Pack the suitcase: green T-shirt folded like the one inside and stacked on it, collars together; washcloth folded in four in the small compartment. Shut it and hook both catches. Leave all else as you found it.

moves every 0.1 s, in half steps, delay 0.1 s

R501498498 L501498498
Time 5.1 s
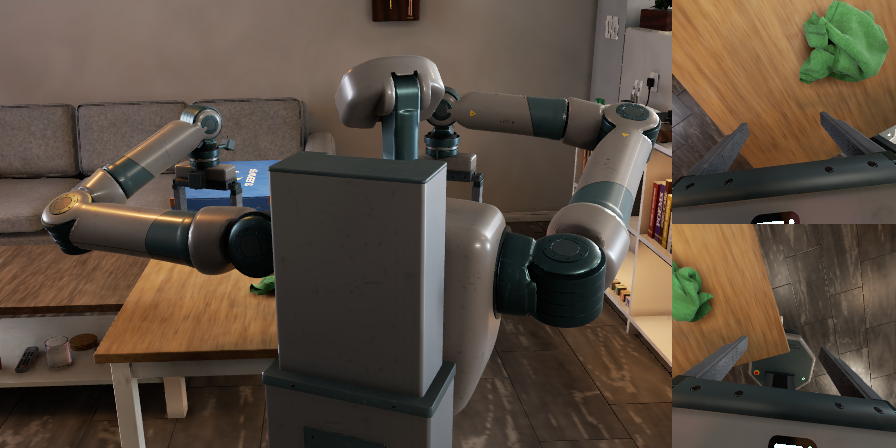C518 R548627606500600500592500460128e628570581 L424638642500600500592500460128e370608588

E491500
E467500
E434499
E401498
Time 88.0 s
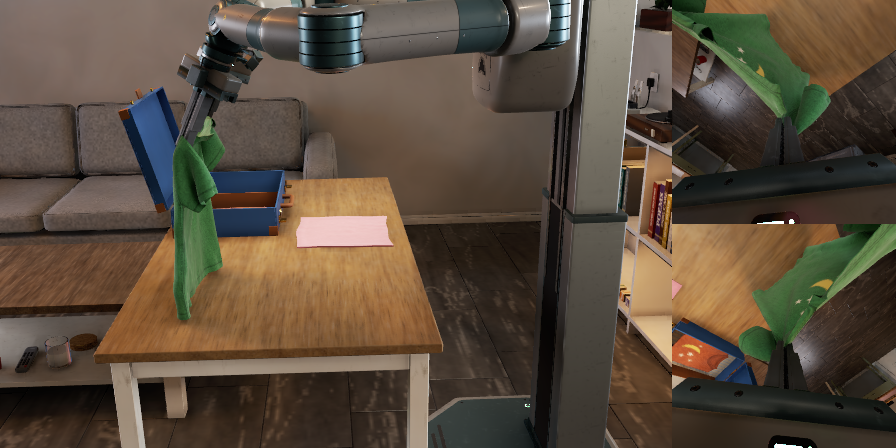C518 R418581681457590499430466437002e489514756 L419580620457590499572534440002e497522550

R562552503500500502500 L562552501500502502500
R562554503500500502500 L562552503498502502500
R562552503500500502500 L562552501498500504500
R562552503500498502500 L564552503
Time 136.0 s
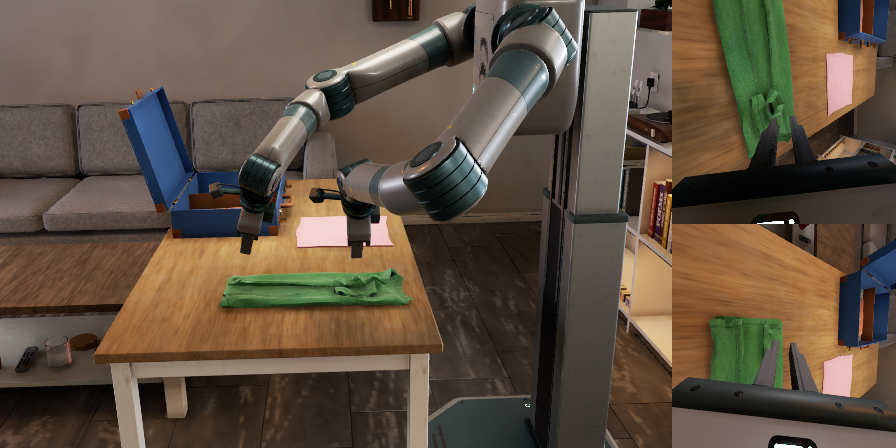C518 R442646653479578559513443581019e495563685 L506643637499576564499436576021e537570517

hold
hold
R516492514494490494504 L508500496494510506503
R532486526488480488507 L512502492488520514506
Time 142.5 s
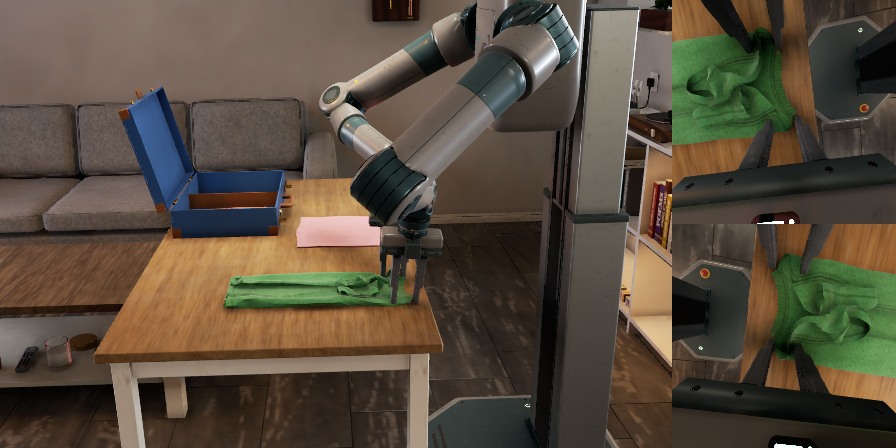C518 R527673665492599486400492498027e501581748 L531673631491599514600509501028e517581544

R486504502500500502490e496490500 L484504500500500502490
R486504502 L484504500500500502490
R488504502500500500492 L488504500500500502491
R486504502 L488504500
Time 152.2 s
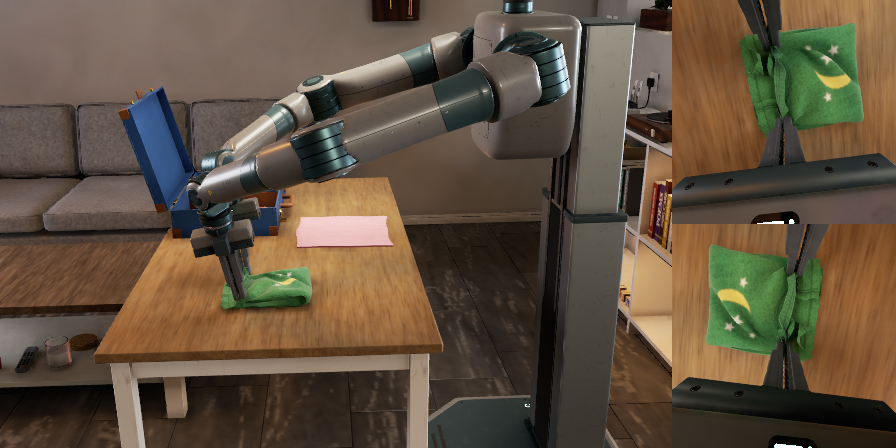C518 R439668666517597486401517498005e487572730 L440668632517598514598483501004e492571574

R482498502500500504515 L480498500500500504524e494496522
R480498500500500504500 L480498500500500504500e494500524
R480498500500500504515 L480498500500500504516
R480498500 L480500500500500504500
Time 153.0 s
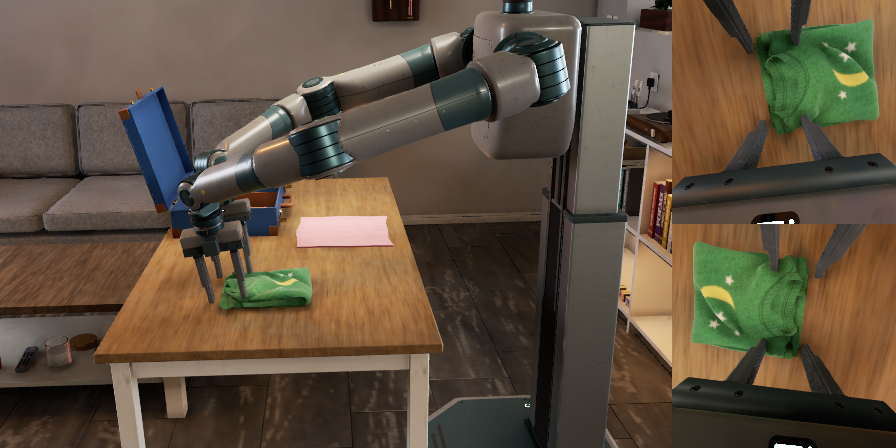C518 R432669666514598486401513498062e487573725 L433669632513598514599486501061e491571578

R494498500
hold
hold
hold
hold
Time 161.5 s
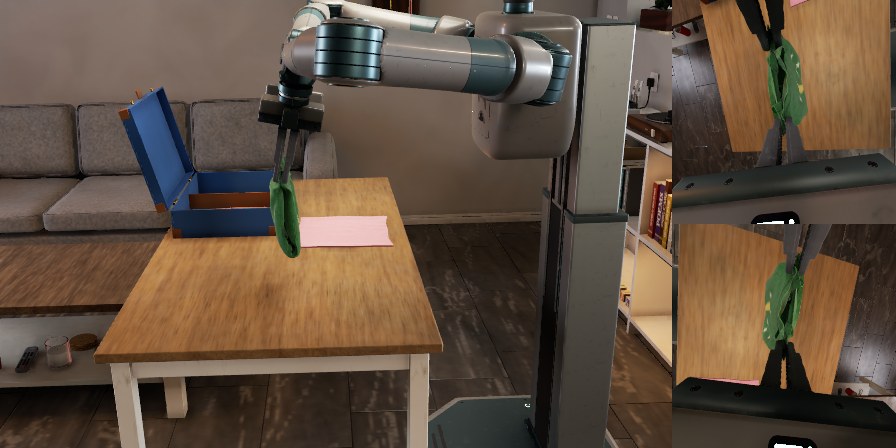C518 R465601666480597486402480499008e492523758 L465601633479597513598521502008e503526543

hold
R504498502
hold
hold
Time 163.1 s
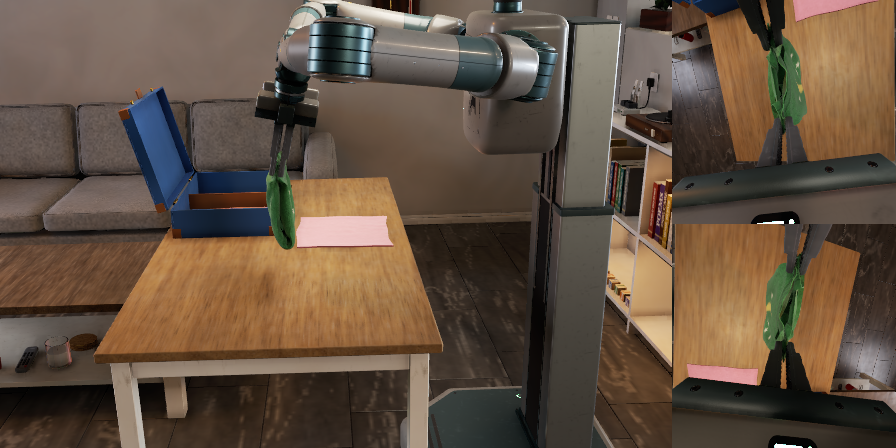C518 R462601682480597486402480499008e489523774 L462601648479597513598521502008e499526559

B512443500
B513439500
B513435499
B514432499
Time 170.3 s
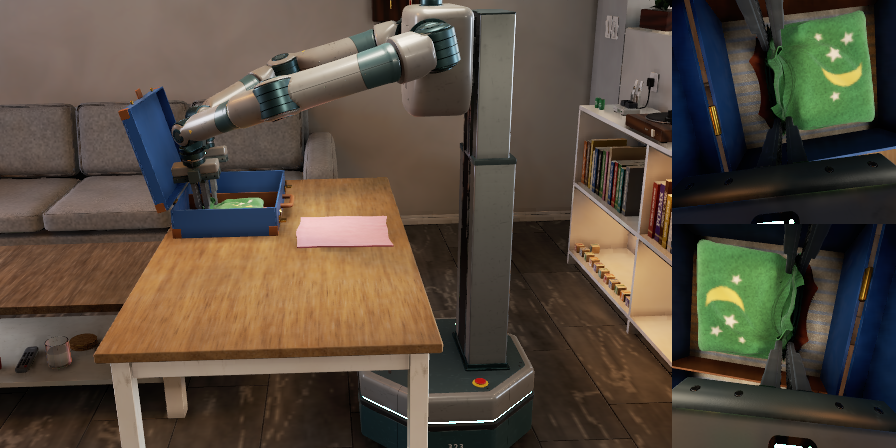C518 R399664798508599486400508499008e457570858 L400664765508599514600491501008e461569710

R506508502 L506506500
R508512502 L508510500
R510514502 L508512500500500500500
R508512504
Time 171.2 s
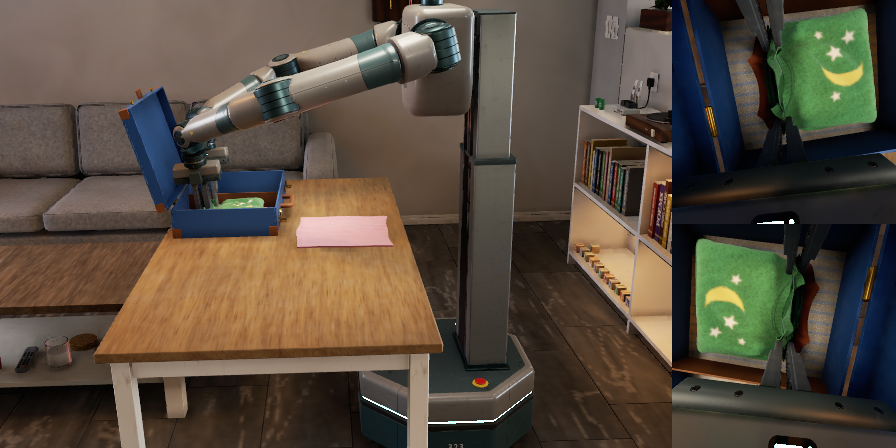C518 R400665798508599486400508499008e458571859 L400665765508599514600492501008e461570710

R494506502 L492506500
R490504500500500500515 L488500500498500500515
R484502500 L484500500
R482500500500500500515 L482500502498500500515
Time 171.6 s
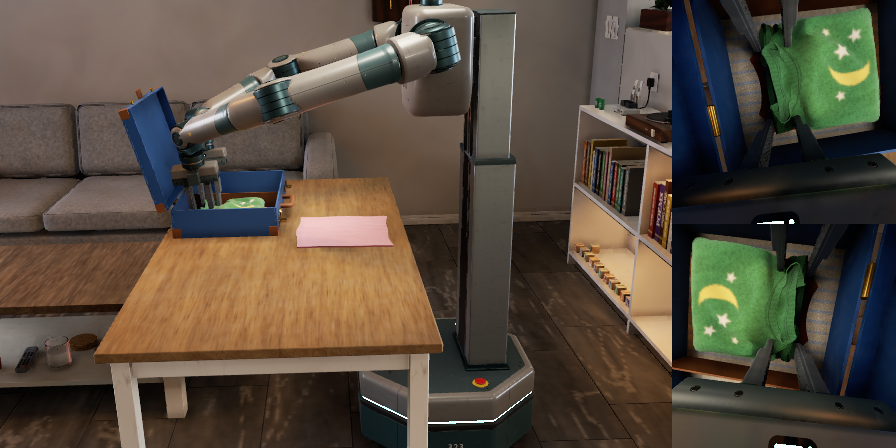C518 R399666799509599486400509499039e458571856 L399666765509599515600491501039e461571712

R478500500500500502500 L478498502
R480498500 L480496502500500502500
R484484502 L484484500e494490522
R490472502500500504500e494480492 L490472500500500504500
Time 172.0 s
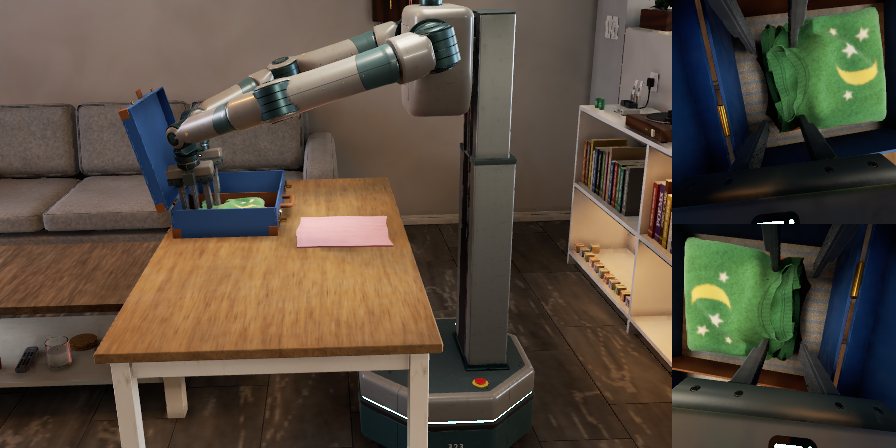C518 R395666798510599486400510499054e458572852 L396666765509599514600491501054e460571716

R494460500 L494460500
R500454502500500506503 L500452500500500504503
R506446500500500506500 L506446500500500506500
R512442502500500508500 L512442500500500508500
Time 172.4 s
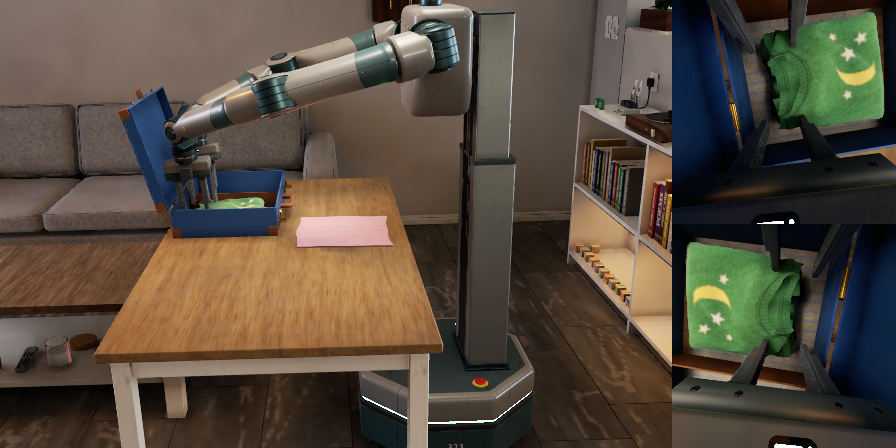C518 R394661798508599486400508499057e457568853 L394661765507599514600492501054e460567715

R514436500500500508500 L514436502500500508500
R516434502500500508500 L514434500500500508500
R516434500500500508500 L516434502500500508500
R520434502500500508500 L518434500500500508500
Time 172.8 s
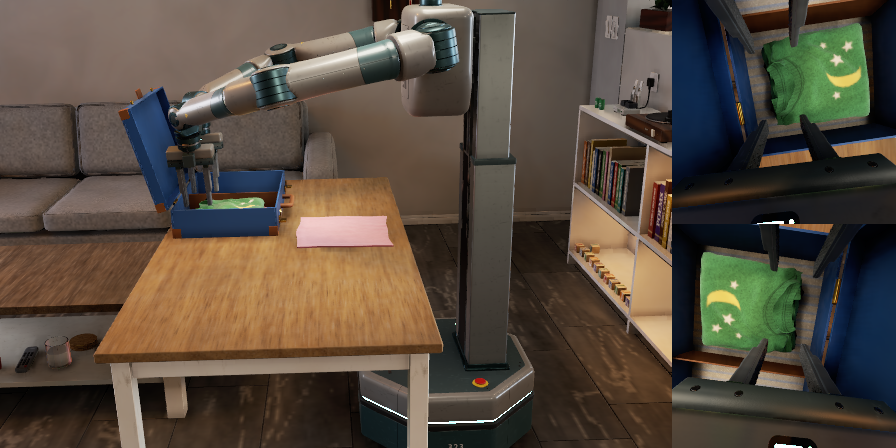C518 R395652798503599486400503499057e456561861 L395652765503599514600497501057e460561707

R534432500500500510500e499450550 L534432500500500510500e513452450
R552430501500500514500e503442562 L552430501500500514500e515446438
R566428501500500516500e507438570 L566428501500500516500e523444428
R570430503500500516500e509444564 L570430501502500516500e525450430
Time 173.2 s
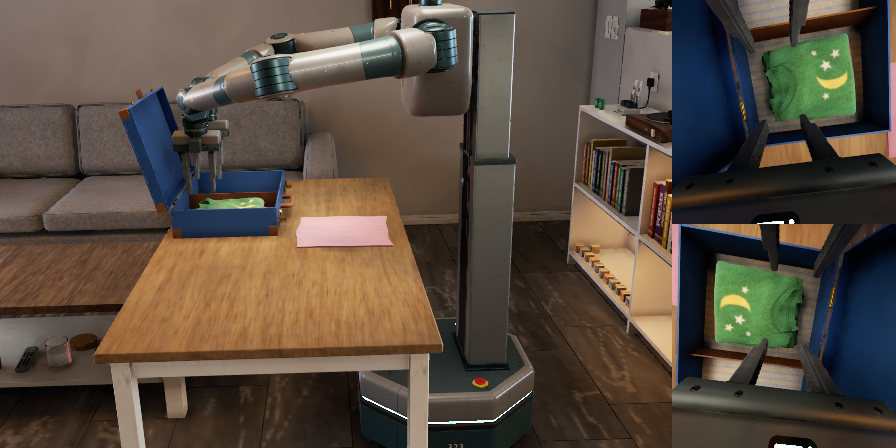C518 R399642798497599486400497499057e456553870 L399642765497599513600503501057e462553699

R554448503500500512500e507460544 L554448501502500512500
R532470500
hold
hold
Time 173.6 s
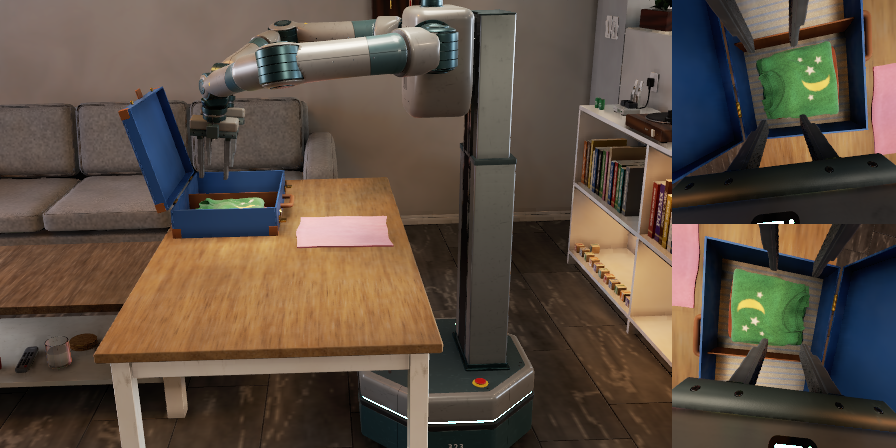C518 R408633798489598486401489499057e457545879 L408633765489598514599511501057e465547689

L504498502
hold
B499501500
B494507500
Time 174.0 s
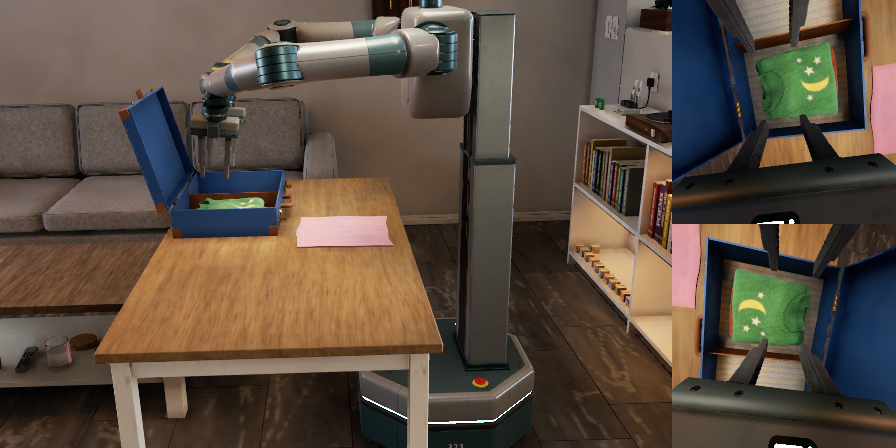C518 R408633798490599486401489499057e457545879 L408633765489598514599511501057e465546688

B485517499
B475529499
B468537499
B465542499
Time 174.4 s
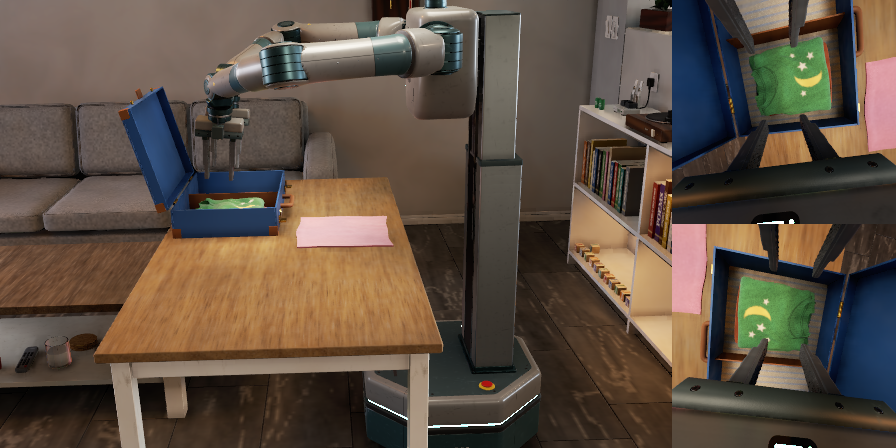C518 R413633793490598486401490500057e463545873 L414633760490599514599510501057e471546682

B465541499
B469536499
B477526499
R498502508 B488514499
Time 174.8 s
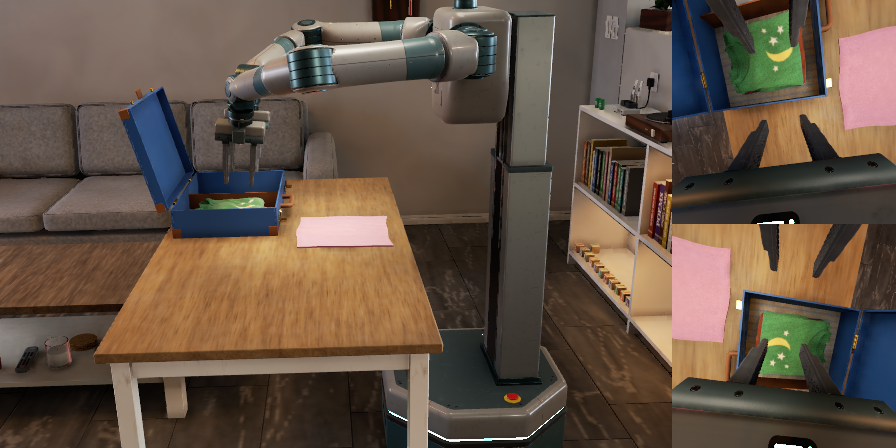C518 R430632775489599487401489500057e478545856 L430632741489598515599511501057e486546665

hold
hold
hold
hold
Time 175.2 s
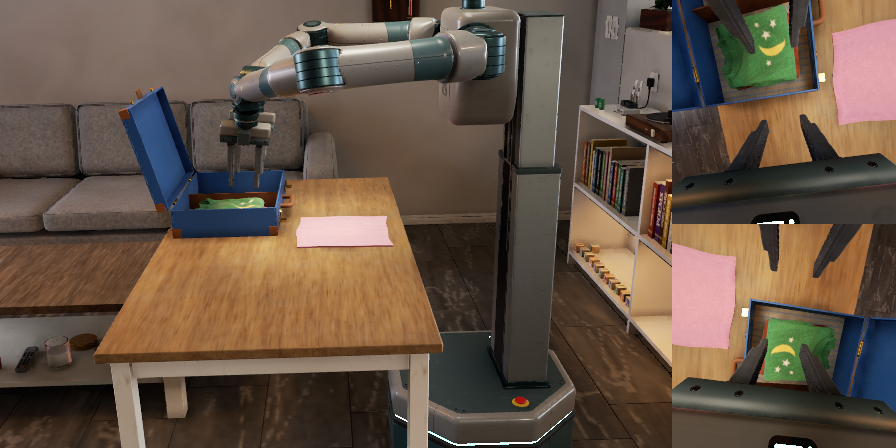C518 R432633773490599486401490500057e481545853 L432633739490598514599510500057e488547663

hold
hold
hold
hold
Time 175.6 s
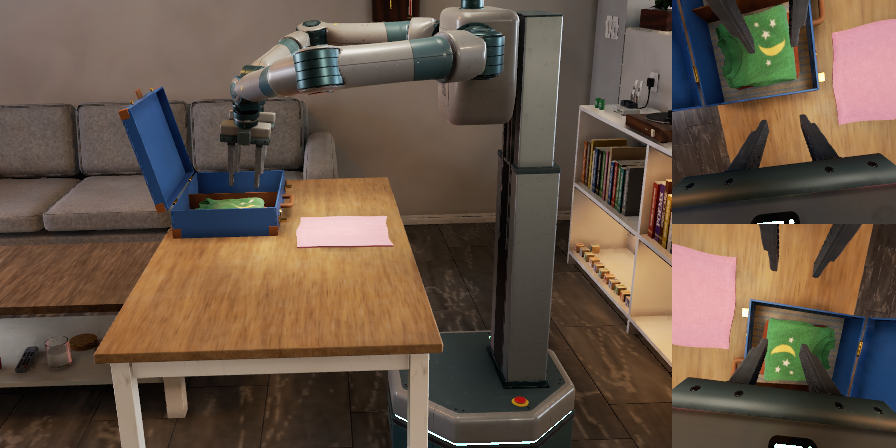C518 R432632772489599487401489500057e481545853 L432632738489598514599511501057e489546662

hold
hold
hold
hold
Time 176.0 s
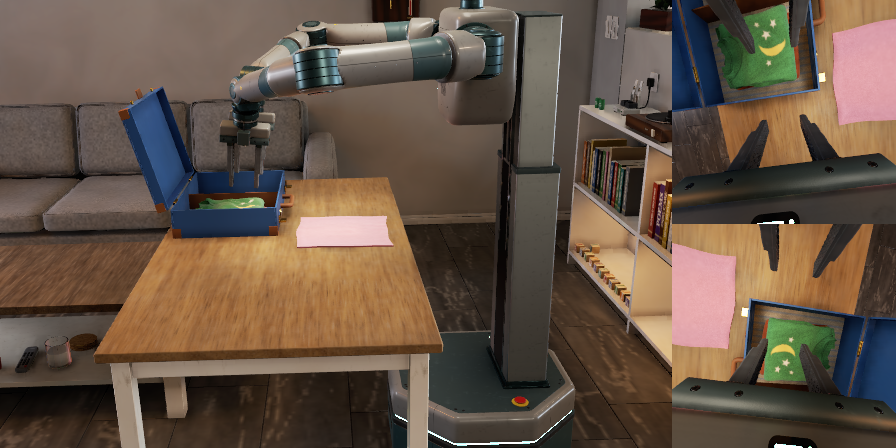C518 R432633772490599486401490500057e481545853 L432633739490598514599510500057e488546662

hold
hold
R502488500e498496496 L502488500e498496504
R502472500e498480496 L502472500e498480504
R502452500e500462496 L502452500e500462504
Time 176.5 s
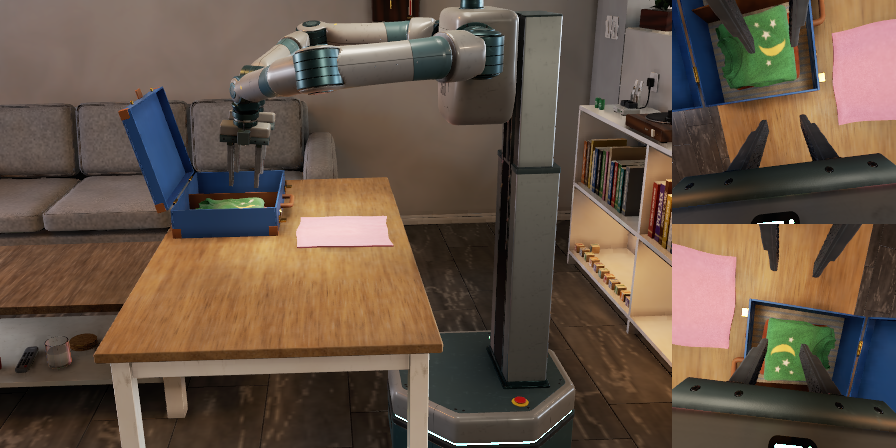C518 R432632772490599486401489500057e481545853 L432632739490598514599510500057e488546662

R504436502e500448498 L504436502e498446506
R504432502e500442496 L504430502e498440506
R504436502e498444496 L502434502e498444506
R502438500e498446494 L502438500e498446506
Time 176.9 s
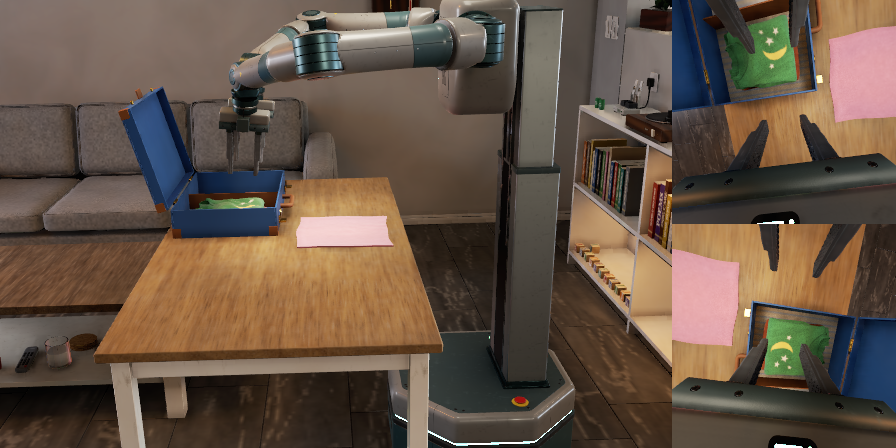C518 R432623772489599486401489500057e481537853 L432623739489598514599511501057e489538662

R502444500e498448494 L502444500e498448506
R502456500e498458494 L502458500e498456506
hold
hold
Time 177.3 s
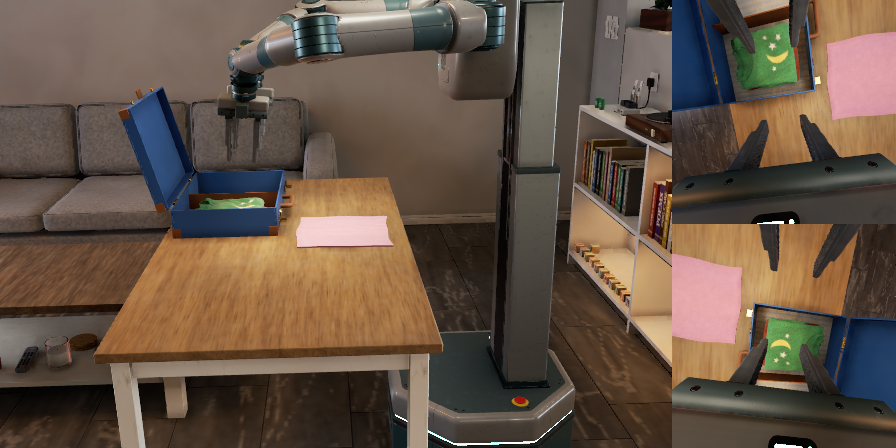C518 R432614772490599487401489500057e481528853 L432615739489598514599511501057e489529662

hold
hold
hold
hold
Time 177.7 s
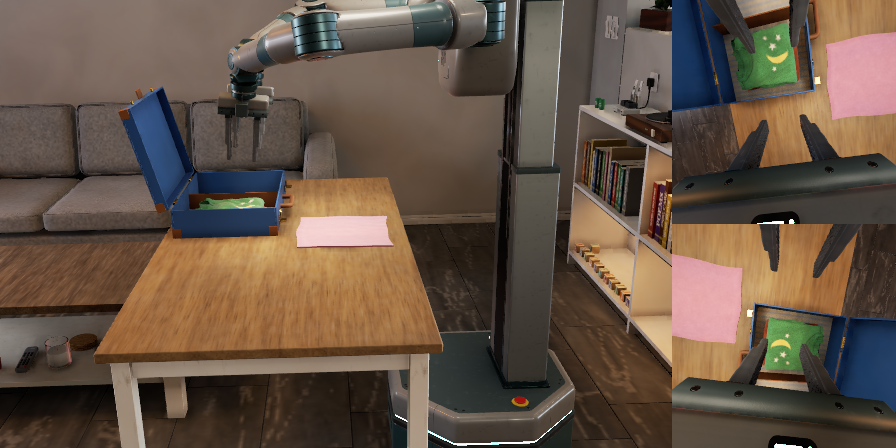C518 R432614772490599486401490500057e481526853 L432614739490598514599510500057e488528662

hold
R536510504502500500497 L538508496498500500500
R570522506504500500500 L570522492496500500497
R598534511506500498500e504504520 L600532489494500498500
R610536511506500498500 L610534489492500498500e514508472
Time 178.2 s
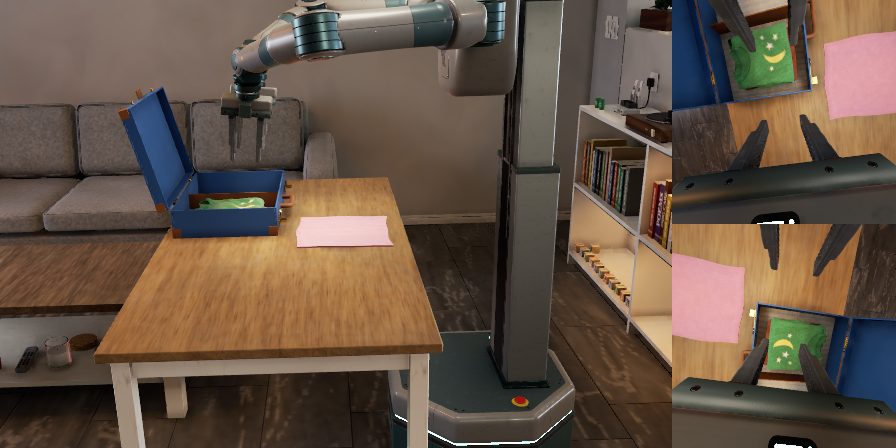C518 R436615773490599487401489500054e482526854 L436616738489599513599511501055e489528660

R614536511506500498500 L614536489492498498500e512510478
R614538511508500498500 L614538489492498498500e512512478
R614540511508500496500 L614540489492498496500e512518478
R614540511508500496497 L614540489492500496500e510520482
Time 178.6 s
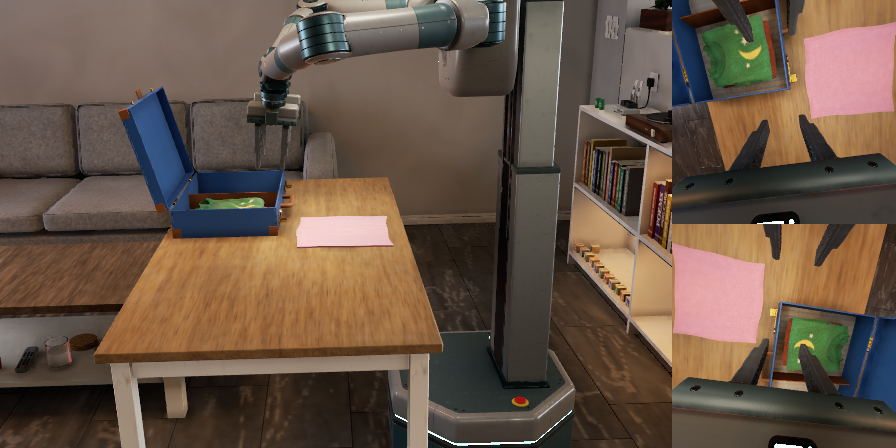C518 R453621774490599491401490500054e483526858 L453621736490599509599510501054e492529655

R612538511 L612538487492500496497e508518486
R614538511506500498500 L614538487492500496500
R614538513508500498500 L614538489492500496500
R614540511508500496500 L616538489
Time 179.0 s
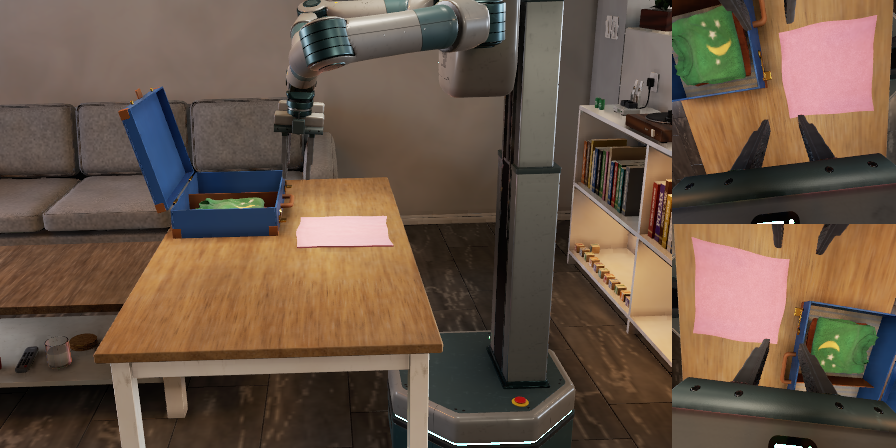C518 R470628776491599495400491500051e483529858 L471628734491599505600509501051e494532652

R614538511508500496500 L614538489492500498500
R612540511506500496497 L614540487
R612546511504500498500 L610544489494500498497
R610550511 L608550491e508554500
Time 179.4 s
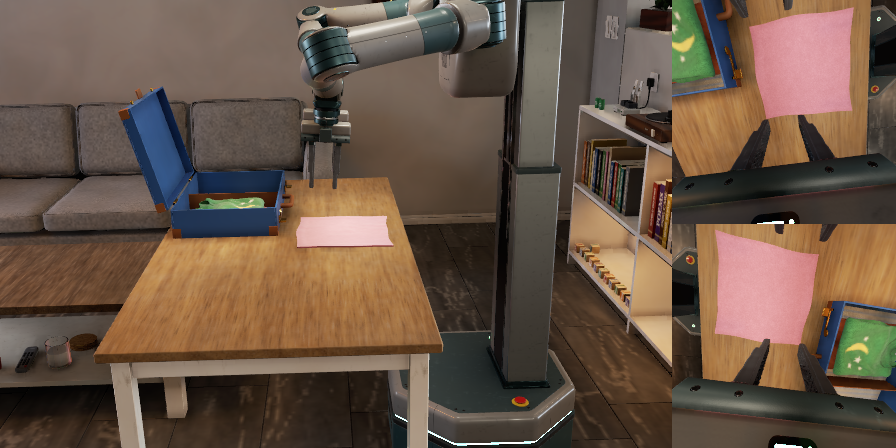C518 R488634777492600499400492499048e483535856 L488634732492600501600508501051e495538652

R610556509 L608554491e510560504
R608556509502500500497 L606556491e512562504
R608558509 L606556491
R608558509 L606556491500500500496
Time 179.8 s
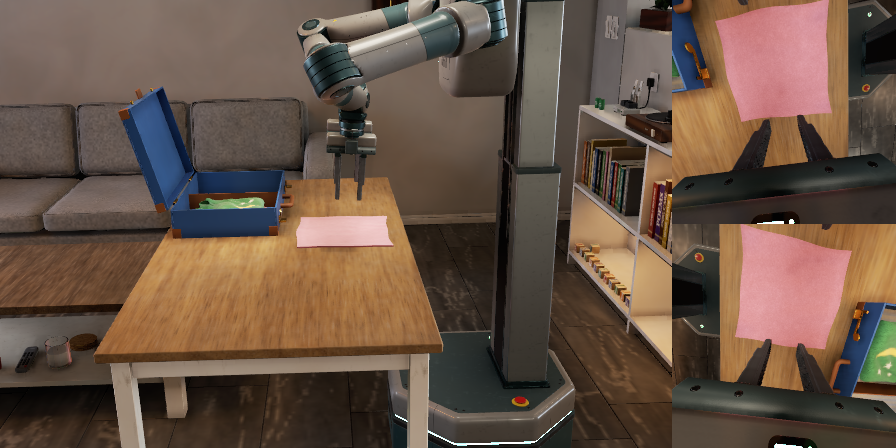C518 R505643779493600500400493499045e483546853 L505643730493600500600507501048e496548652

R608558509 L606556493
R604558509e520584476 L602558493
R584558507e520574480 L584558495
R562558504 L560560496
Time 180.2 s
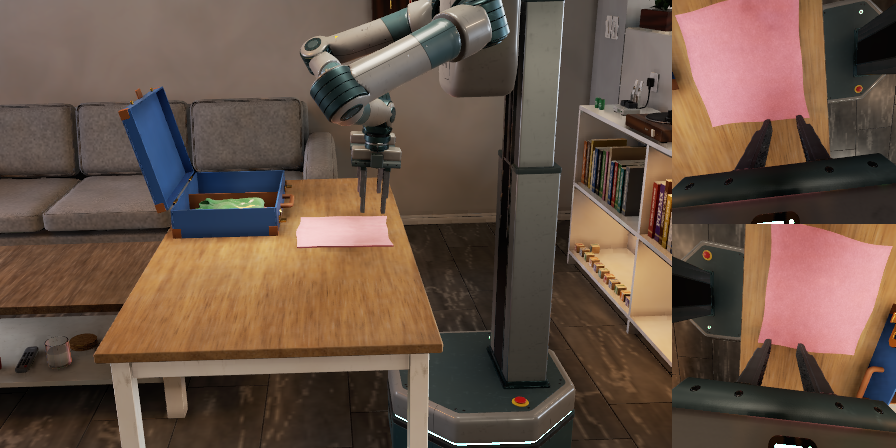C518 R522652780492600500400492499045e486559849 L521652729493600500600507501044e500560653

R544560504 L542560498
R532558504 L532558498
R522544502 L522542498
R514524502
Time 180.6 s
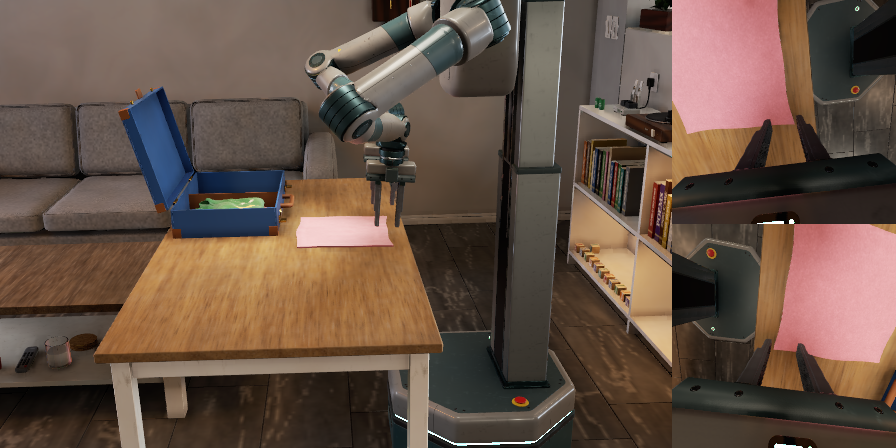C518 R530662781492600501400492499045e489570847 L529662728493600500600507501044e504570654

hold
L504502500
hold
hold
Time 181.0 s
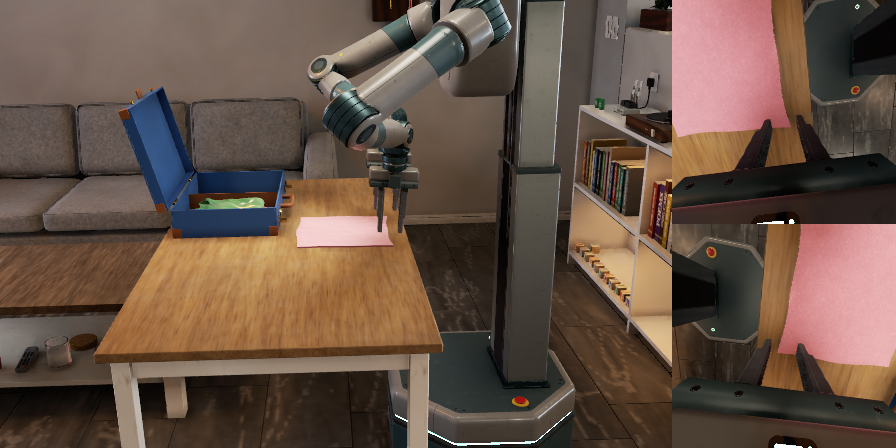C518 R531665781493600500400493499045e491572846 L531665728493600500600507501044e505573654

R502498500
hold
R502504500 L502506502
R502516500498500500500 L502516502
R504526500 L500528502
R504532500498500498500 L500534502
R502530500 L500532502
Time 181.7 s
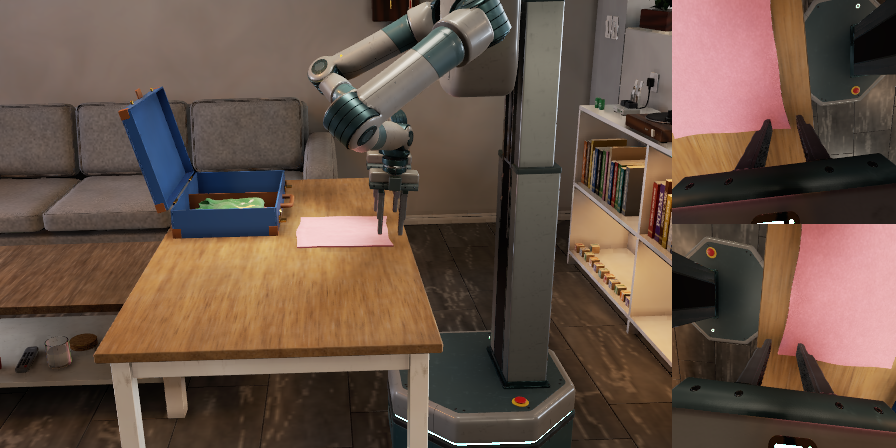C518 R532667781493600500400493499045e491574847 L531667728493600500600507501044e506574654

R502526500 L502528500
R502522500 L502522500e500506504
R502520500 L502520500
R502516500 L500514502
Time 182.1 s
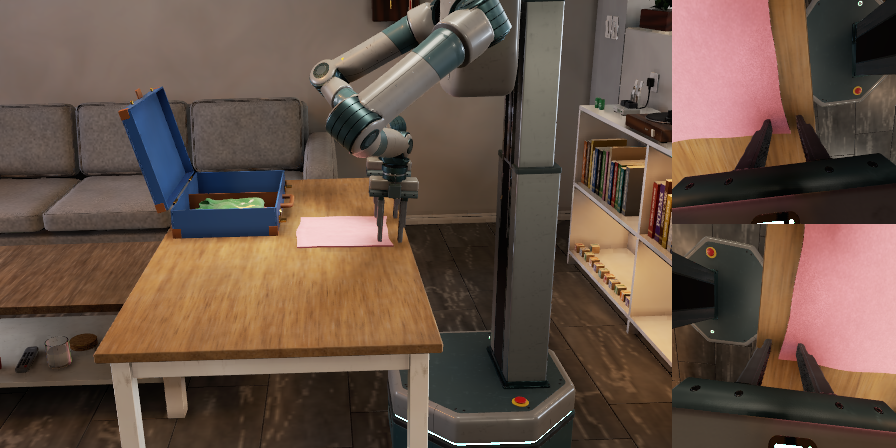C518 R532672780494600500400494499045e493576847 L531672728493600500600507501044e507576654

hold
hold
hold
R498502502 L498504502
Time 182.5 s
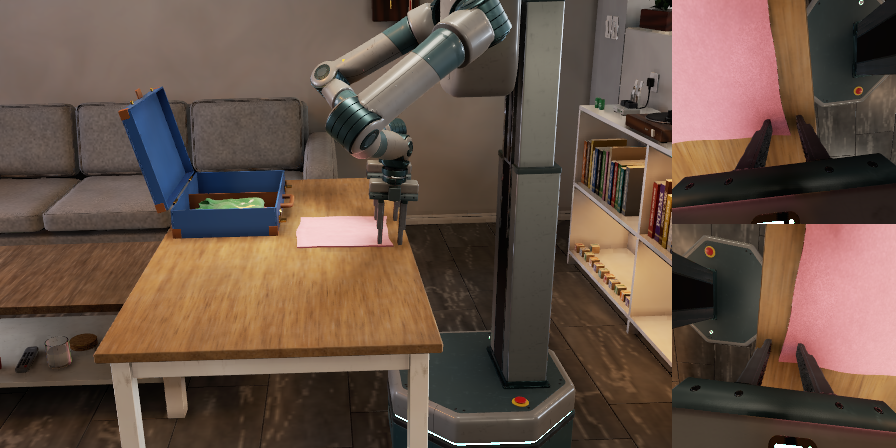C518 R532673780493600500400493499045e493577847 L531673728493600500600507501043e507576655

R494502502500500500491 L494504502500500500493
R490502502e496490500 L490504502
R490502500500500500493e494490500 L490504500500500500492
R488502500e494490500 L486504500
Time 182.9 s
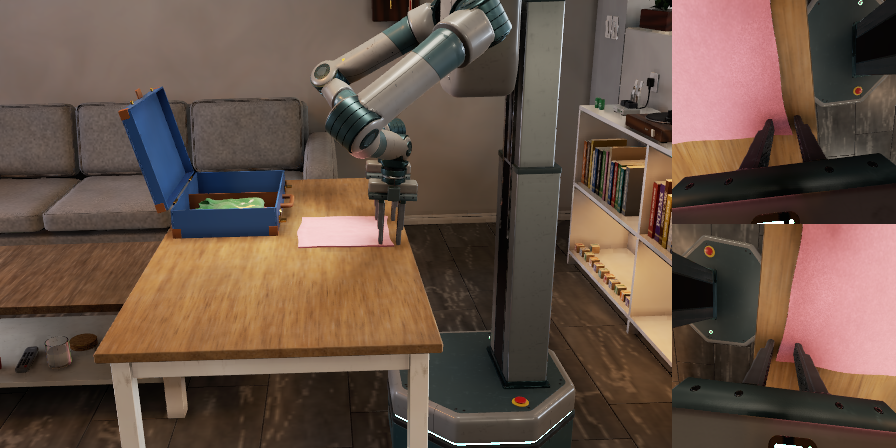C518 R531673780493600500400493499028e493577847 L530673728493600500600507500028e506576655

R490502500500500500493e496492502 L490504500500498500493
R490502502e498494502 L490504500
R492504502500500500492e498494504 L492504500500500500493
R490504502 L490504500
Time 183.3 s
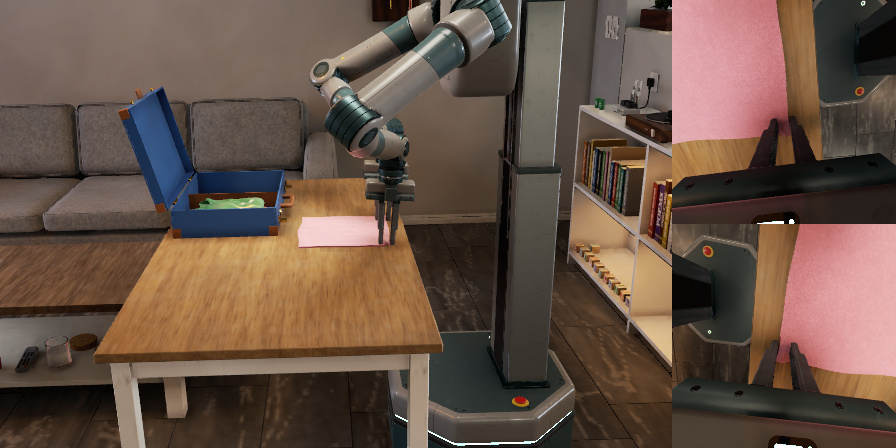C518 R529673780493600499400493499014e492575847 L528673728493600500600507501014e506575655

R492504502500500500495 L492504498500500500494
R490504502 L490504498
R492504502500500500497 L492504498498500500497
R492504502
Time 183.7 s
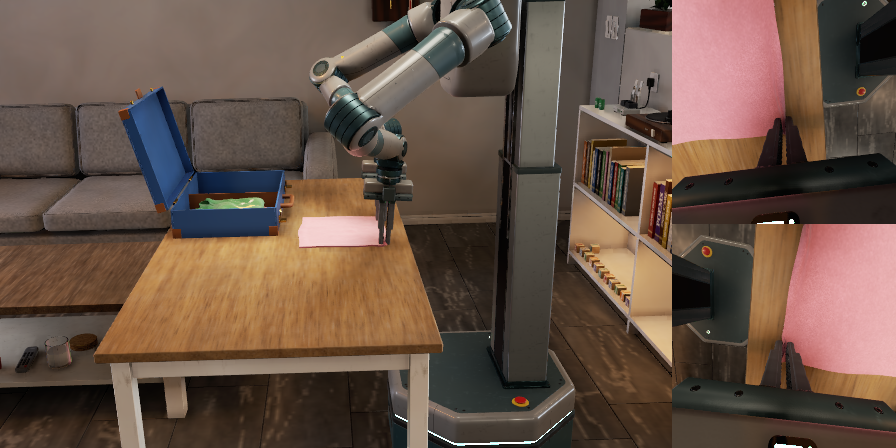C518 R528673780493600499400493499005e492574848 L527673728493600501600507501005e506574654

hold
R496504504
hold
R498504504502502500490
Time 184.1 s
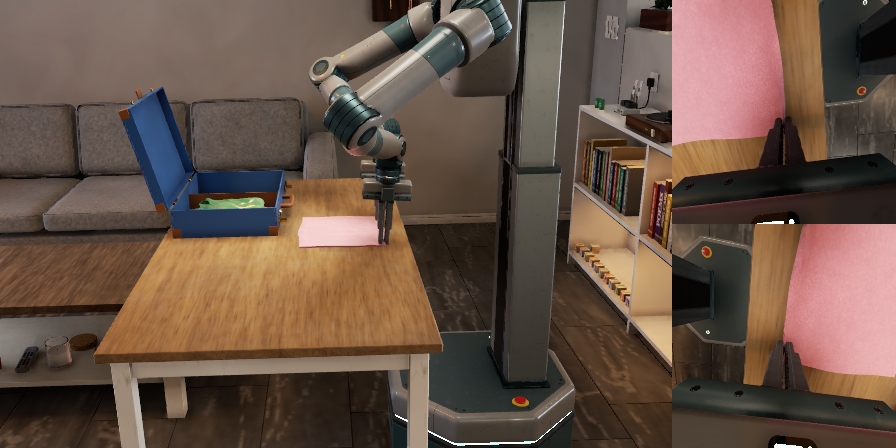C518 R527673780494600499400494499005e492574848 L526673728493600500600507500005e505574655

hold
hold
hold
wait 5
R492488504 L490490498500498498500
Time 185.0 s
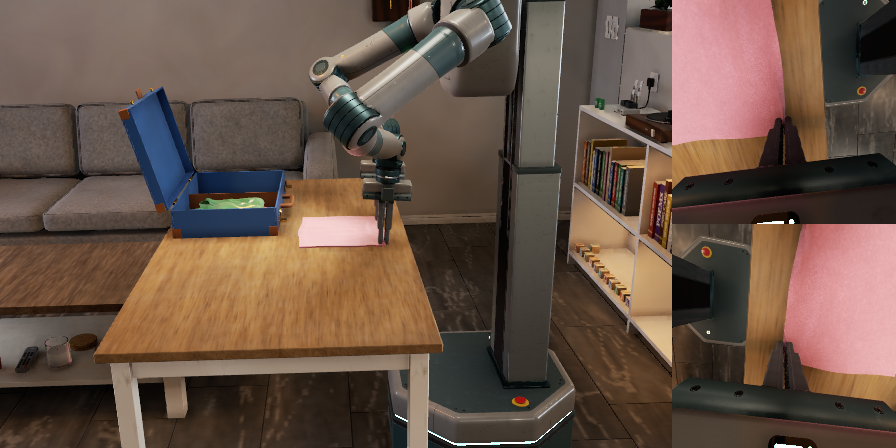C518 R527673780494600499400494499004e492574848 L526673728493600500600507500005e505574655

R484474504500500500500 L484474500
R478460502500500498500 L478460500
R476452502500500496500 L478450502498500496500
R474452502 L474450502
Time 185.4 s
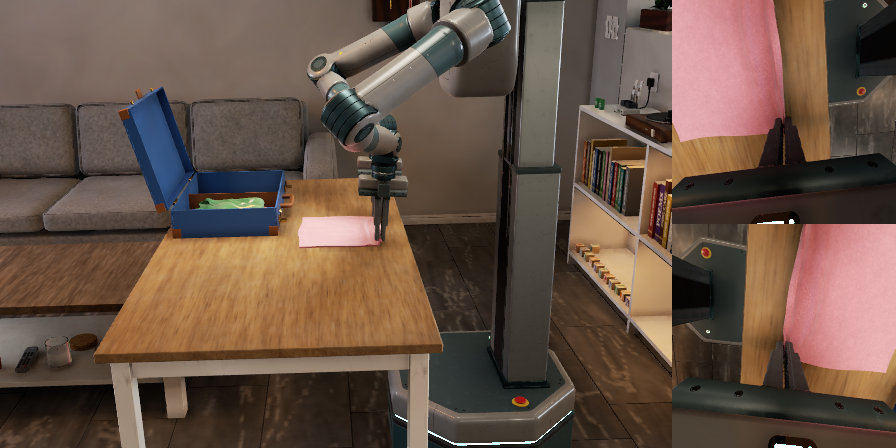C518 R525669780494600499400494499004e491571849 L524670729494600500600506501005e504572654

R468454502502500494500 L468454502498500494500
R464456502500500494500 L464458500500500494500
R462458502500500494500e482442512 L462458500500500494500
R462458504500500494500 L462458500500500494500e480444496
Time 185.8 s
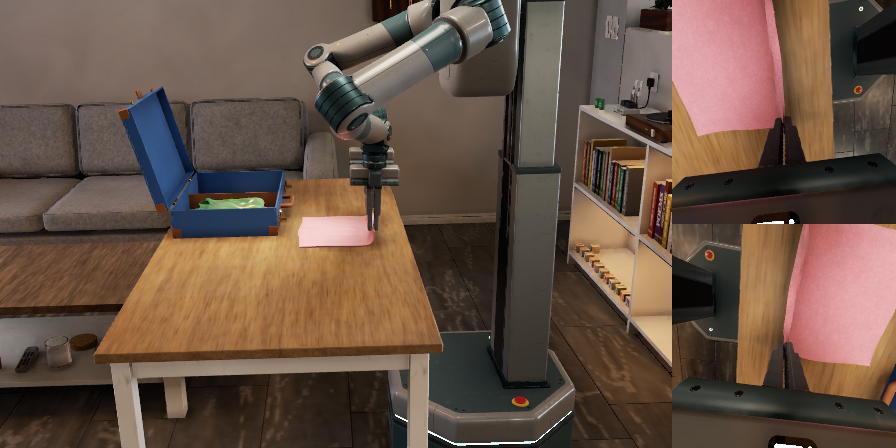C518 R519662780497600499400497499004e488564851 L519662729497600500600503501005e501565653

R462460504500500494500 L462458502500500494500
R458464502500500492500 L460462502500500490500
R454468502500500490500 L456468502500500488500
R452472502500500488500 L452472502500500488500
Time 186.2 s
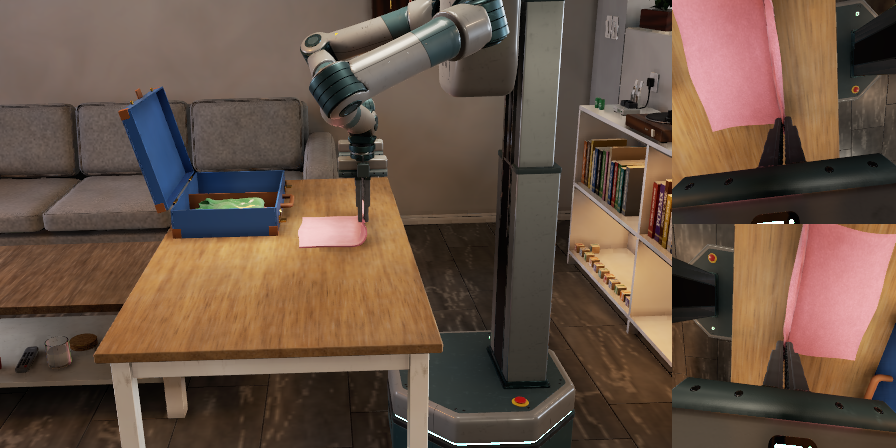C518 R513656780501600499400501499004e486555853 L512656729501600500600499501005e499556652

R450472504500500486500 L450474502500500488500
R448472502500500486500 L448472502500500488500
R448474504502500488500 L450474502500500488500
R452486502500500488500 L452484502498500488500
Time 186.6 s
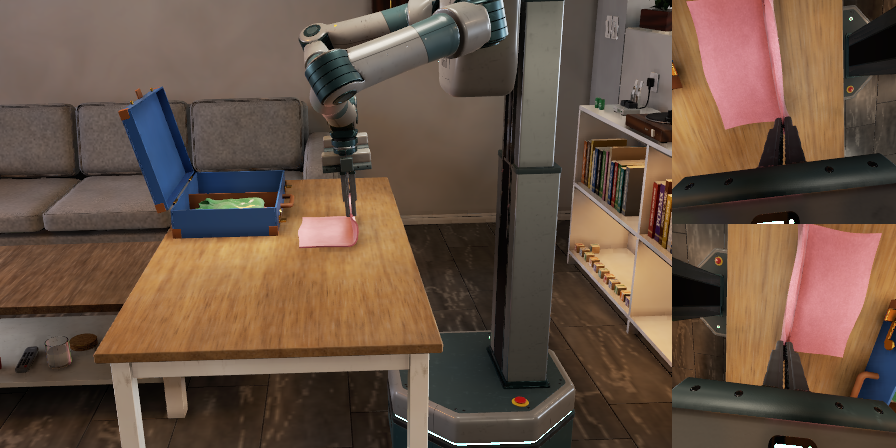C518 R505652781508600499400508499004e484548856 L504652729508600500600492501005e497550652

R456498502500500488500 L456498502500500488500
R458508502500500488500 L458506502500500488500
R460512502500500488500 L458512500500500490500
R460514502500500490500 L458512500500500490500
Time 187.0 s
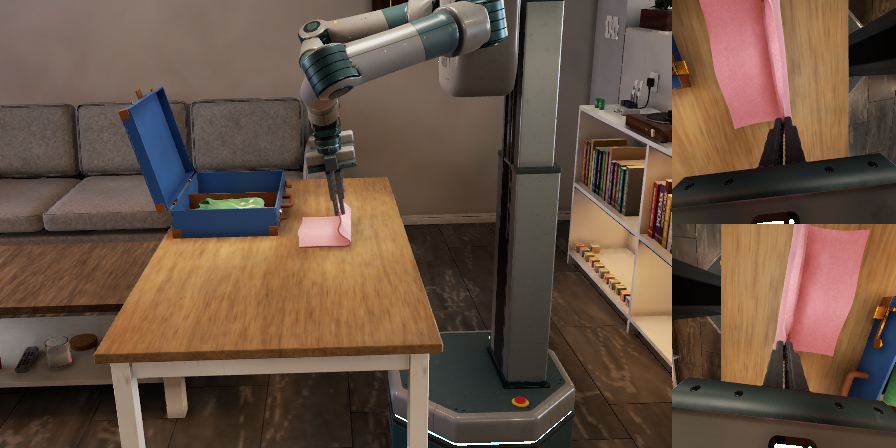C518 R497652781514599499401514499004e484545856 L497652729514599500599486501005e495547654

R460514502500500490500 L460514500500500490500
R458514502500500490500 L460514502500500490500
R458514504500500490500 L460514502500500490500e486504528
R460520504500500490500 L460520502498500490500e486510530
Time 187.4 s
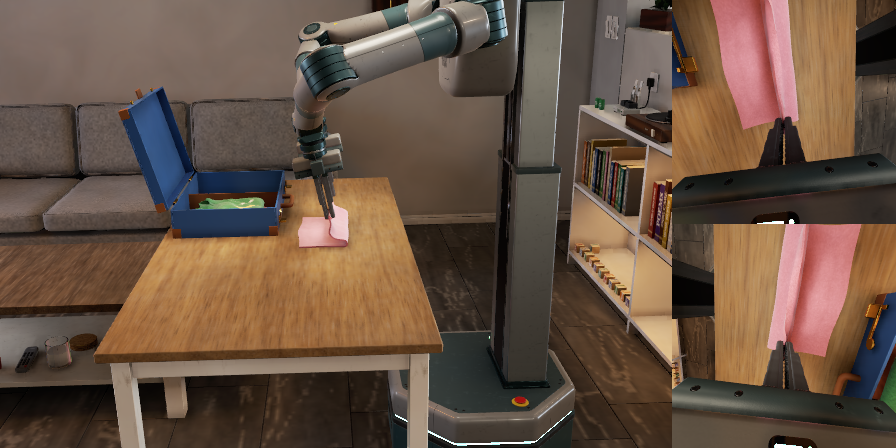C518 R490654781520598499402520499004e484547856 L490654729520598501598480501005e494547656

R462526502502500490500e498520478 L462524500498500490500e488516530
R464530502502500490500e498524474 L464530500500500490500e492526530
R464532502500500490500e500528474 L464532500500500490500
R466532502500500490500 L464532500500500490500
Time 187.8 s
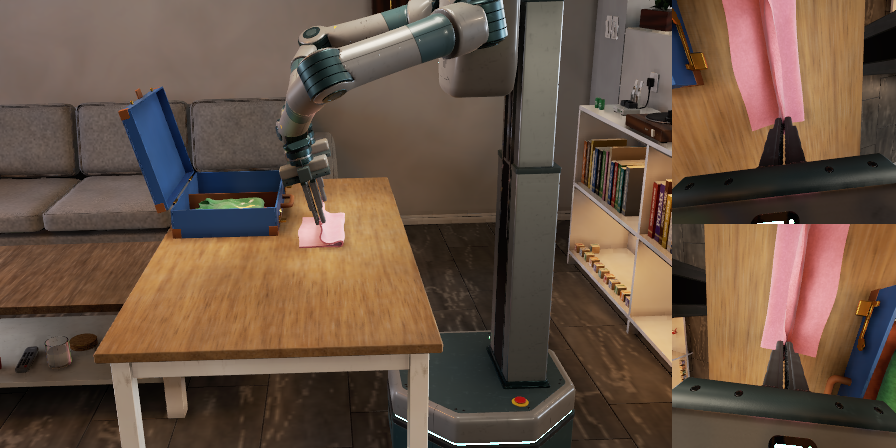C518 R484658781526597500403526499004e484550853 L483658729526597500597474501005e492549660

R466532502500500490500 L466534500500500490500
R470534502500500490500 L470534500500500492500
R474536502500500492500 L474534500500500492500
R476536502500500494500 L478536500500500494500
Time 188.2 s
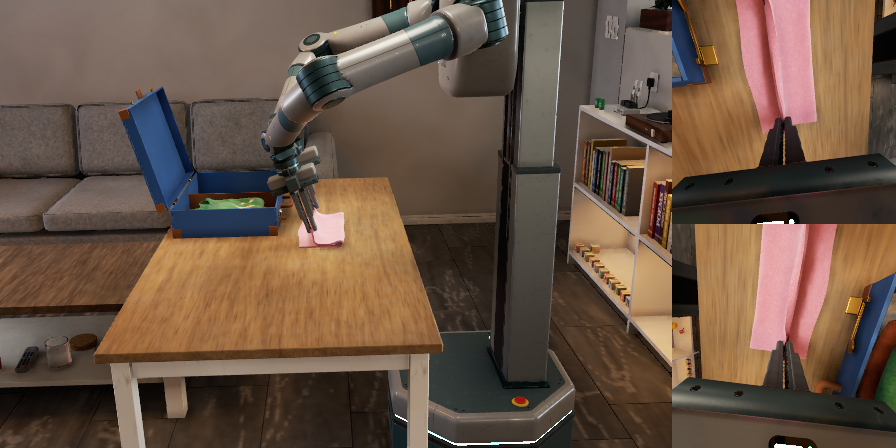C518 R478664781532595499405532499004e485555849 L478664729531595501595469501004e491554665

R480534502502500494500 L480534500498500494500
R486524502 L486524500
R494514502
R498504502500500500500 L498504500
